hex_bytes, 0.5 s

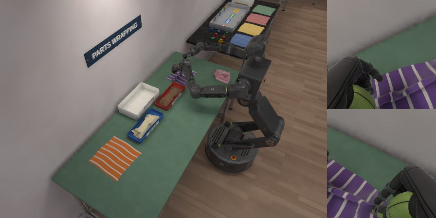R 185 1318 1816, -15 96 -25, -86 0 51, 0, tips 16 37 125, 18 52 126, 6 45 63, -10 43 57, -22 42 52. L 111 1319 1694, 15 96 24, 86 -1 -51, 38, tips 14 -10 124, 16 -84 126, 7 -44 74, -10 -40 66, -22 -40 58. Base. Camera 1407, -1 73 69, 100 1 0

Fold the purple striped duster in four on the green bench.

8567CA6E0800800800FFF80080080080080080080080080080080080080080080084E8246DF81D802809A1C8027F17FC8028167F38008008008008008007FD7FF80C800800800
